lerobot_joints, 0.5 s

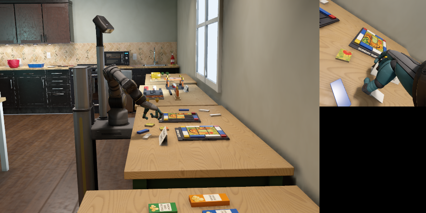R joints 101 36 36 75 19 63 -59, 284 -437 81, 6 22 -97, 96 -28 0, 34, tips 13 7 92, 13 71 93, 5 36 62. Torso joints 453. Base. Camera 259 -2117 476, 4 98 -19, 100 -4 -1
{"j1.pos": 100.6, "j2.pos": 36.0, "j3.pos": 35.9, "j4.pos": 75.2, "j5.pos": 18.7, "j6.pos": 63.3, "j7.pos": -58.9, "grip.pos": 42, "thumb_x.pos": 13.0, "thumb_y.pos": 7.4, "thumb_z.pos": 92.2, "index_x.pos": 13.1, "index_y.pos": 71.0, "index_z.pos": 92.9, "middle_x.pos": 5.1, "middle_y.pos": 36.3, "middle_z.pos": 62.0, "t1.pos": 452.6, "forward.pos": 0.0, "left.pos": 0.0, "turn_left.pos": 0.0}

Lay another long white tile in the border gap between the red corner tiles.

{"j1.pos": 98.6, "j2.pos": 50.3, "j3.pos": 31.6, "j4.pos": 59.3, "j5.pos": 15.9, "j6.pos": 67.0, "j7.pos": -61.0, "grip.pos": 42, "thumb_x.pos": 12.6, "thumb_y.pos": 8.2, "thumb_z.pos": 91.6, "index_x.pos": 13.1, "index_y.pos": 70.8, "index_z.pos": 92.4, "middle_x.pos": 5.1, "middle_y.pos": 36.3, "middle_z.pos": 62.1, "t1.pos": 452.6, "forward.pos": 0.0, "left.pos": -0.1, "turn_left.pos": 0.0}
